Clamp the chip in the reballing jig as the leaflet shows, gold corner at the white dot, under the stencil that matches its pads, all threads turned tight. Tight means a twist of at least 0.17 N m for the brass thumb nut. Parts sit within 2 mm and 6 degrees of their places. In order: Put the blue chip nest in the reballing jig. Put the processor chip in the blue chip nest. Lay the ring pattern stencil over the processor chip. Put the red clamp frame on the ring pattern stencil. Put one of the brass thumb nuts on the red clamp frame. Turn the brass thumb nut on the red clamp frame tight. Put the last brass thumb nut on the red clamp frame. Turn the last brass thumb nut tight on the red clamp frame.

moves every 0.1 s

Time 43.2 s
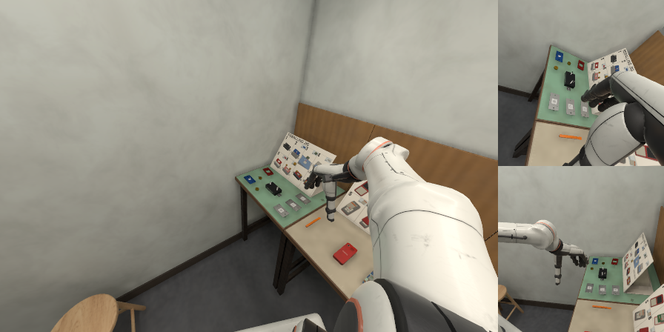C533 R566613368500600500483500599136t521485675i530648677m506649678r482650673l460647646e523534249

hold
B502501500
B507505500
B514509500
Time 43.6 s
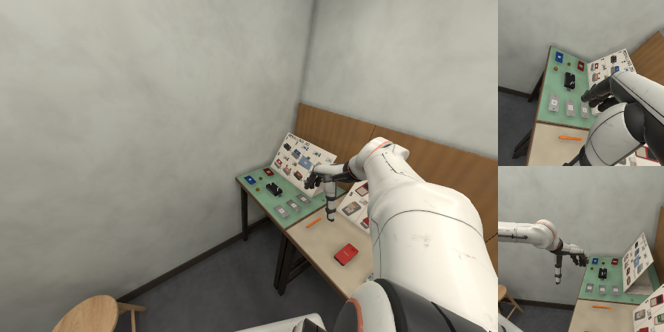C533 R566613368500600501483499599136t521484675i530648677m506649678r482650673l460647646e523534248

B521514500
B528518500
B533522500
B538525500
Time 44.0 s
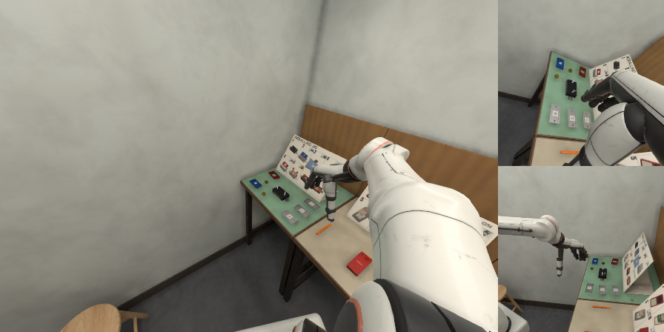C533 R566613368500600501483499599136t521484675i530648677m506649678r482650673l460647646e525534247

B544528500
B549532500
B552534500
B554535500
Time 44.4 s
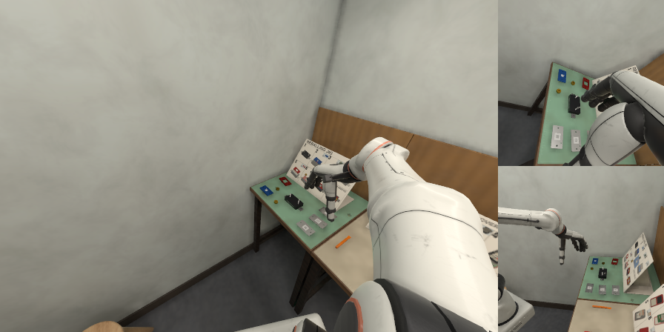C533 R566613368500600501483500599136t521484675i530648677m506649678r482650673l460647646e523534249

B556537500
B559538500
B558538500
B557537500
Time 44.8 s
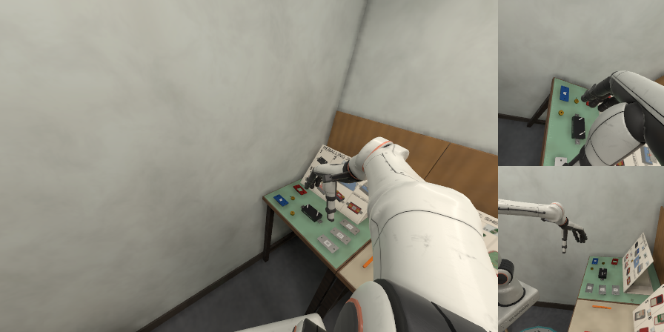C533 R566613368500600500483500599136t521484675i530648677m506649678r482650673l460647646e523534248

B556537500
B555536500
B551533500
B548531500
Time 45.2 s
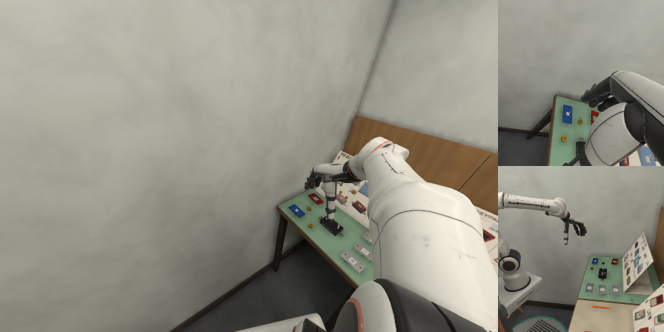C533 R566613368500600500483500599136t521484675i530648677m506649678r482650673l460647646e526534246

B543528500
B538525500
B533522500
B527518500
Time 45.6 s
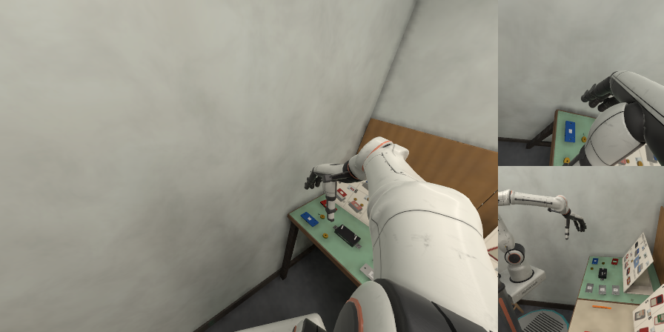C533 R566613368500600500483500599136t521484675i530648677m506649678r482650673l460647646e525534247

B520513500
B513508500
B506504500
hold
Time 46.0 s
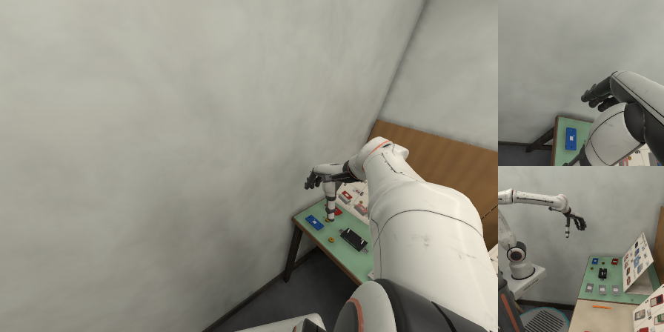C533 R566614368501600500483500599136t521484675i530648677m506649678r482650673l460647646e524534248

hold
hold
R500500500
hold
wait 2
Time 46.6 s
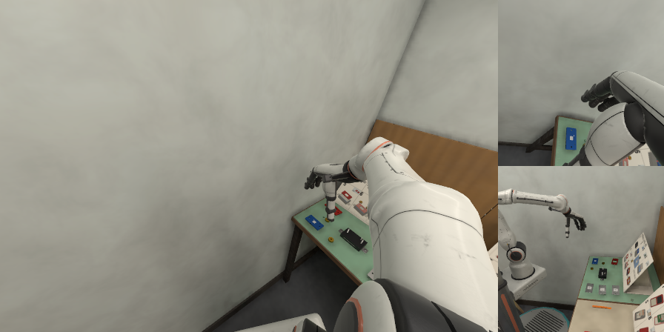C533 R566613368500600500483500599136t521484675i530648677m506649678r482650673l460647646e523534249

R500503500e500504500
R500509500e500509500
R500514500e500515500
R500518500e500519500
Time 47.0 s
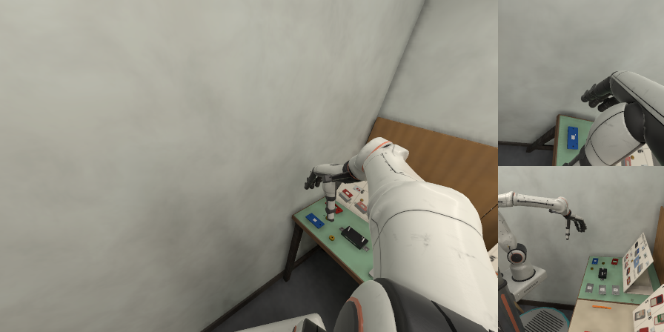C533 R566614368500600500483500599136t521484675i530648677m506649678r482650673l460647646e523533249

R500523499e500521500
R500527499e500520501
R500524500e500520501
R500520500e500520500
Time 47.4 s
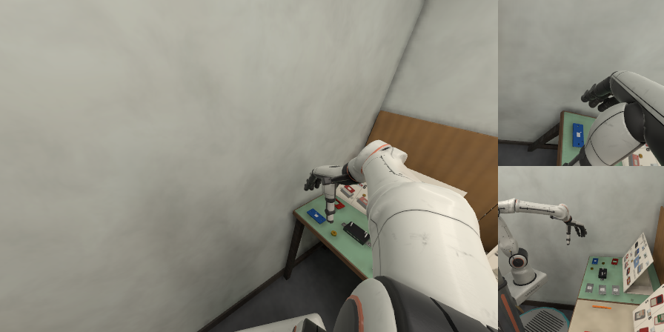C533 R566615368500600500483500599136t521484675i530648677m506649678r482650673l460647646e523533249

R500518500e500520499
R500519500e500520500
R500520500e500520500
R500519499e500520500
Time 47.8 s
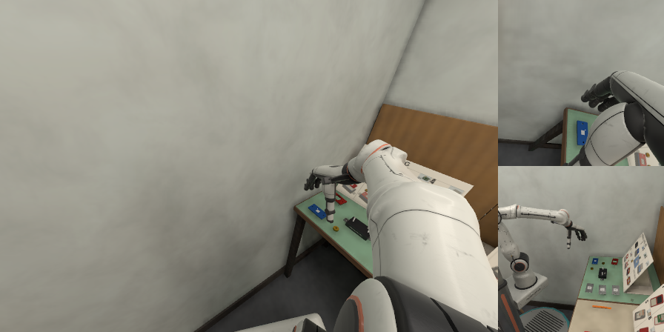C533 R566615368500600500483500599136t521484675i530648677m506649678r482650673l460647646e523534249

R500520499e500520500
R500518500e500520500
R500519500e500520500
R500519500e500520500
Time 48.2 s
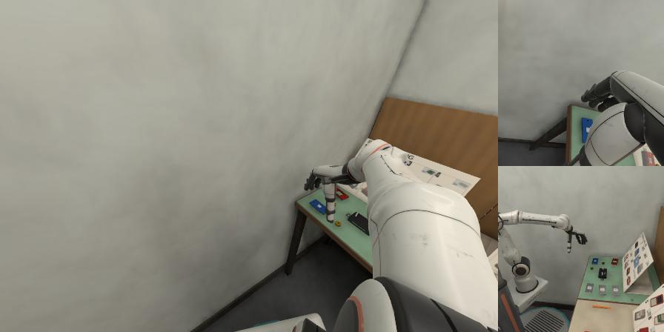C533 R566615368500600500483500599136t521484675i530648677m506649678r482650673l460647646e523533249

R500519500e500520500
R500520500e500520500
R500520500e500520500
R500520499e500520500
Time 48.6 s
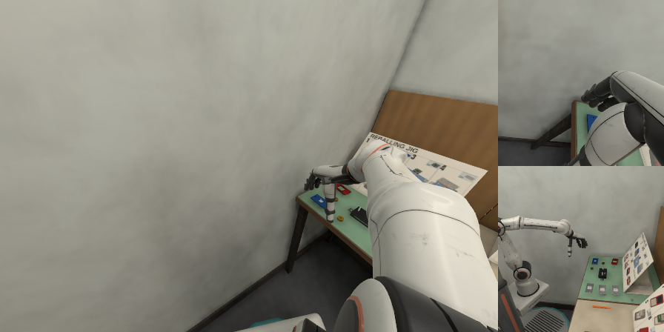C533 R566615368500600500483500599136t521484675i530648677m506649678r482650673l460647646e523533249

R500519499e500520500
R500518500e500520500
R500515500e500521499
R500509500e499515499
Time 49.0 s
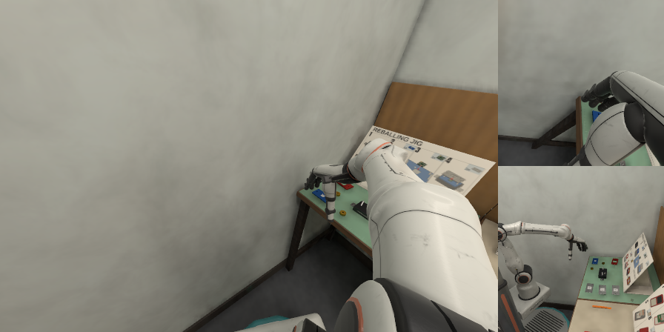C533 R566614368500600500483500599136t521484675i530648677m506649678r482650673l460647646e523534249

Re500507500
hold
hold
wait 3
Ri499500500m500493500r500499500
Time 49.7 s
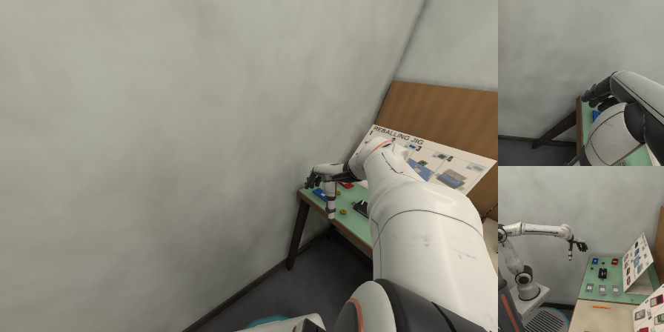C533 R566613368500600500483500599136t521484675i530648677m506649678r482650673l460647646e523534249

Ri496500500m500459494r500474501l501492504
Ri493500500m501425465r501432485l504456508
Ri493500499m503428440r503413443l509416484
Rm504459438r503441428l509420443
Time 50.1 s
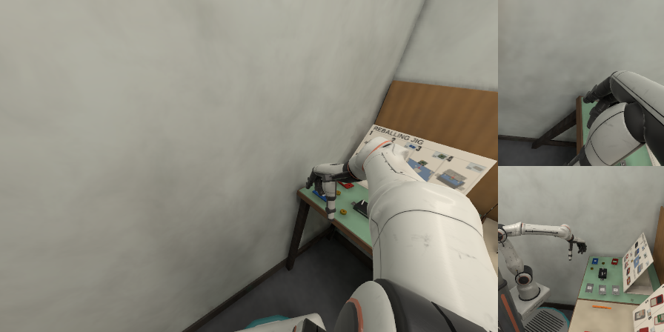C533 R566613368500600500483500599105t521484675i523647677m507575643r483579654l463597653e523534249

Rm502487463r502478441l506459436
Rr501498475l501494461
Rm500499496l500502485
R501500500t500502500i500499500r500500497l501500494
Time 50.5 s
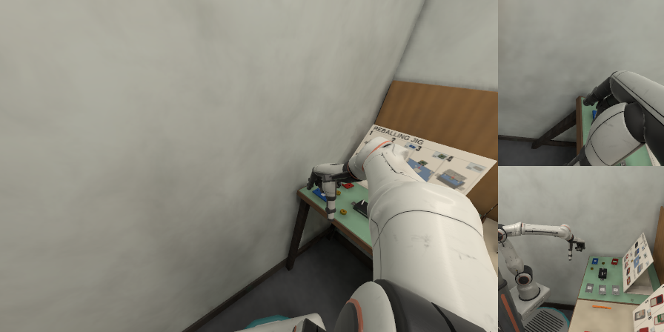C533 R566613368500600500483500599097t521484675i522643678m509562607r486557596l469555590e523534249

R504502504500504501500t500507501i500494500
R507505509500510502500t500512501i500491500
R512510516500518502500t500515501i500492499
R517513522501526503500t500513500i500491499
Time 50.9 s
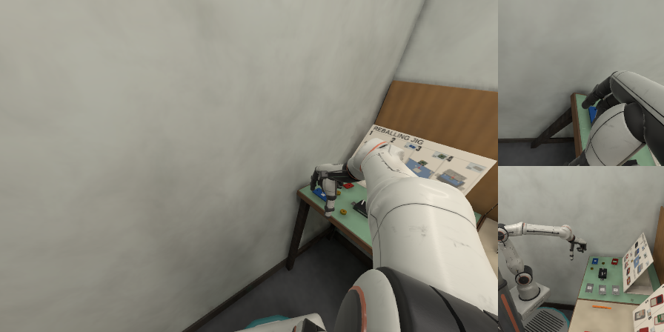C533 R569616372498600500499500600079t522497677i522633678m509562605r486557594l470555585e525534251

R518514524501528503500t500513500i500489500
R518513522502526503500t500512500i500488500
R517513521502525502500t500513500i500488500
R516512520503524501500t500511500i500489496
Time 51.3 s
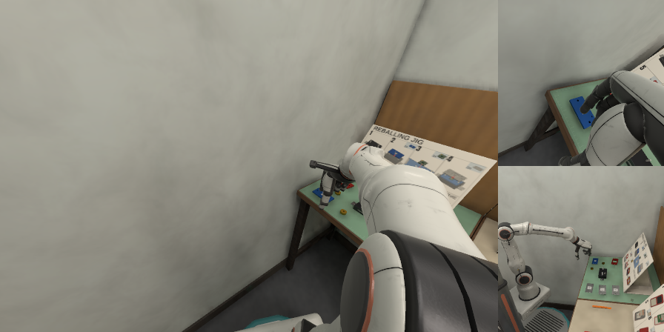C533 R576622382491600503539501592056t522513677i522618678m509562605r486557594l470555585e530533258

R514511520503523501500t500510496i500488488
R514511519503522501500t500509491i501488481
R514511519503522500500t501510483i500496491
R514511519503522500500i501497491
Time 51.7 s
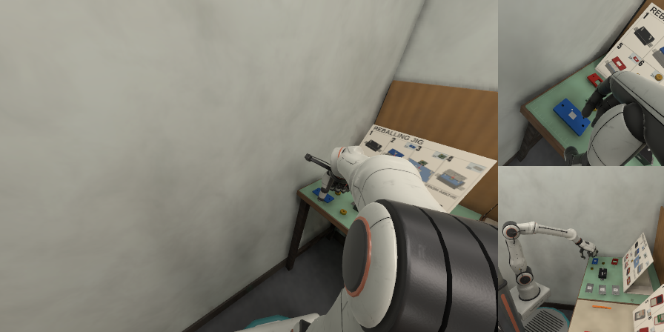C533 R583627391490599510568500574034t522527667i522603661m509562605r486557594l470555585e533532266

R514509518503521500500t500503491
R511508515503518500500t500505494i501494495
R508505510502512499500t500501497i500500499
R504503505501506499500t502500498
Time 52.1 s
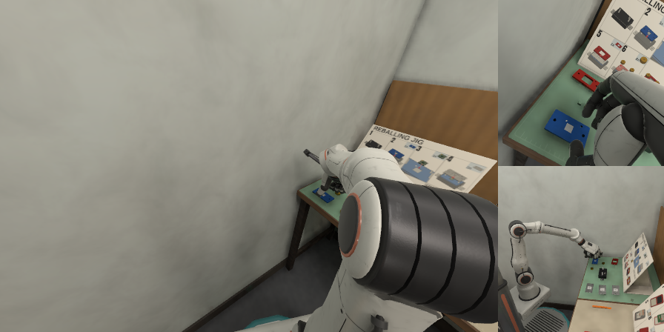C533 R587631397491598515584499555027t523532657i523600657m509562605r486557594l470555585e536533274

hold
Rt500500499
Rt499500500
R500499499
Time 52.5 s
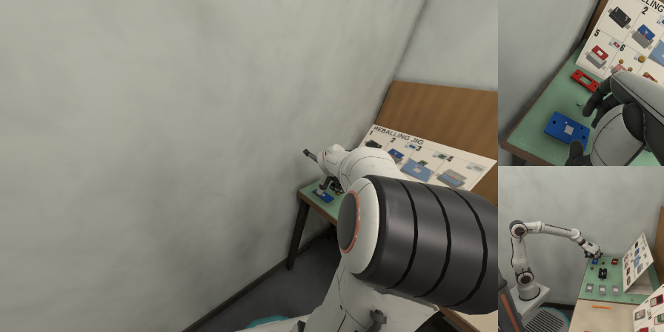C533 R588631398493598516585498552030t523531656i523602657m509562605r486557594l470555585e536533275

hold
R500499499
R500499498
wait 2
R500500500
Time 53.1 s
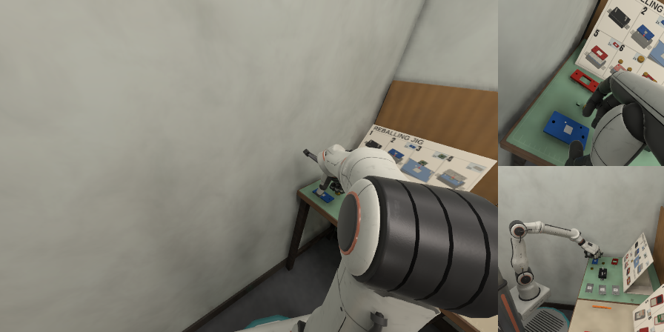C533 R588631398493598516585498552030t523531656i523602657m509562605r486557594l470555585e536533274

R500505503
R501511506
R502516508
R502518508
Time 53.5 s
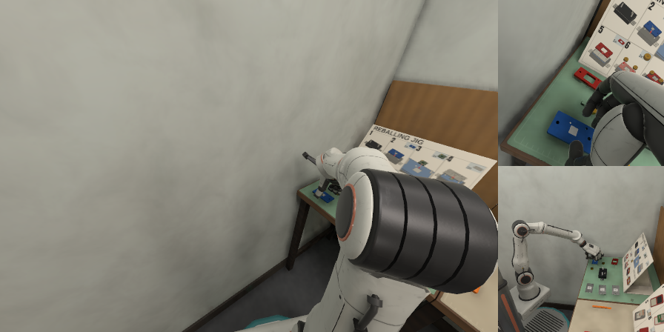C533 R589636401492598516585498552030t523531656i523602657m509562605r486557594l470555585e537534278

R501518505
R500517502
R500512500
R500508500
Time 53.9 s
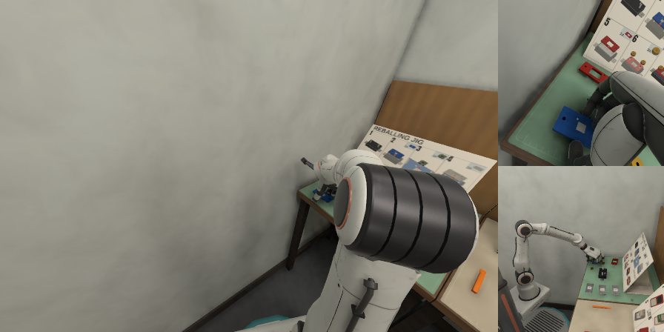C533 R589643402493598516585498552030t523531656i523602657m509562605r486557594l470555585e539535283

R500505499
R500505499t500501500
R500505499
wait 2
R500503499t499500502
R500502499
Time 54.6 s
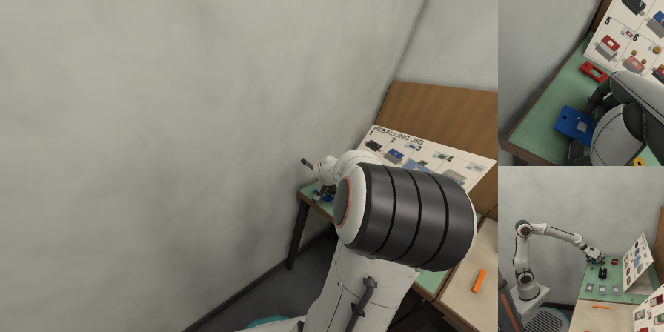C533 R589644402492598516585498552029t523531654i523602657m509562605r486557594l470555585e539535283

R499500499
R499499499t500503501i500497500
Rt501504500i500499500
Rt500499501
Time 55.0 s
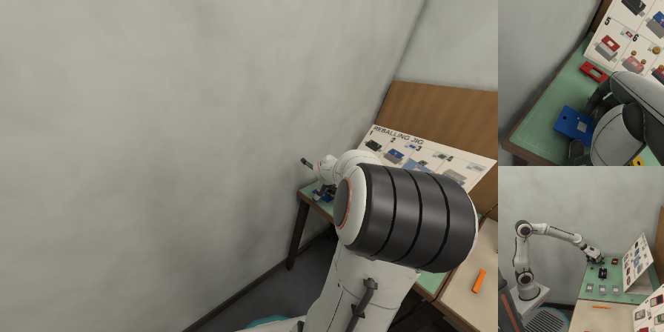C533 R588643402492598516585498552028t523532656i523601657m509562605r486557594l470555585e539535283

Rt500504499i501494498m500500498r500500498l500501498
Rt501510497i502488496m500499495r500500496l501500496
Rt501515496i502485495r500500496l501501496
Rm500500495r500500496l501501496
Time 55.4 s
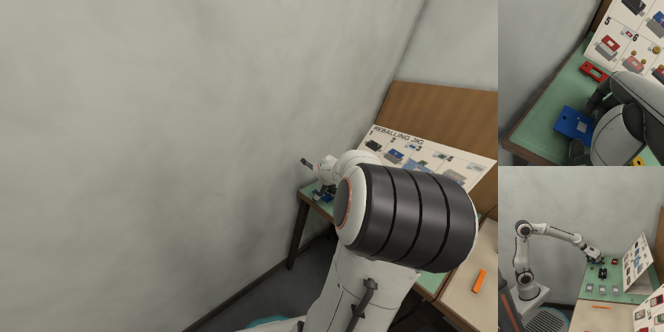C533 R588643402493598516585498552026t523533655i523599656m509561602r486557591l470556582e539535283

Rt502517495i503484495m500500495r500500496l501501496
Rr500501496
Rm500500496r500501496l501501497
Ri502484494m500500496r500501496l500501497
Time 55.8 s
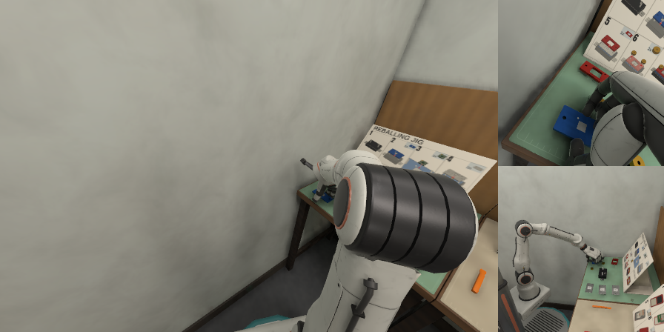C533 R588643402493598516585498552025t523534655i524599657m509561596r486557586l470557578e539535283

R500498500
R500491500m500501496r500501497l500501497
R501481499
R504470496m500501497r500502498l500501497
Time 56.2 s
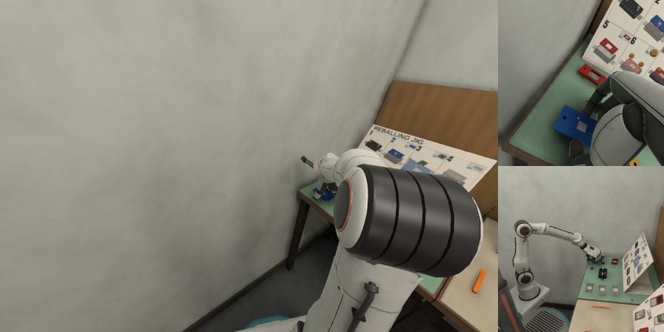C533 R588641402493598516585498552025t523534655i523599657m509562592r486558582l469558574e538534281

R510465493m500502498r499502498l500501498
R520470488
R529482481r499502499
R538492476
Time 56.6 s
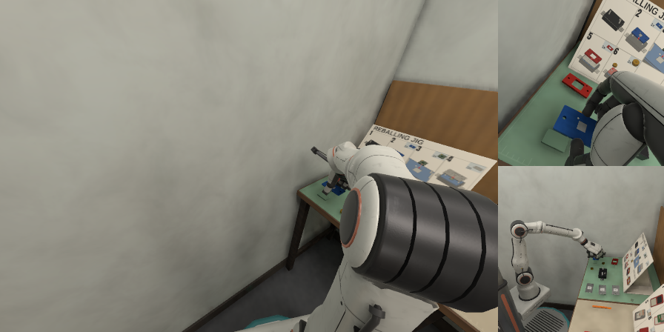C533 R597628397493598516585498552026t524534655i523599657m509564589r486560580l469560572e537533275

R543497473
R546499472
R546499471
R545500471
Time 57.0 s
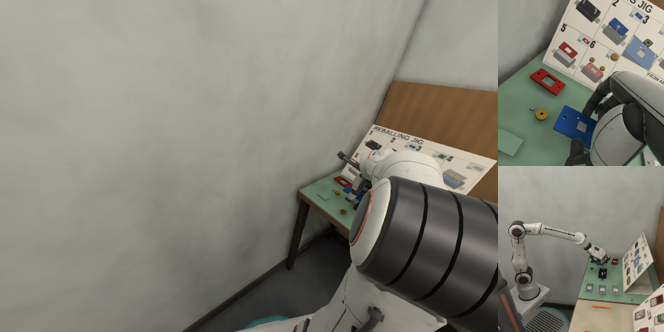C533 R617627385492598516585498553026t524534655i523599657m509564589r485561580l469560572e539533273

R542499473
R531499480
R520499487
R509500494
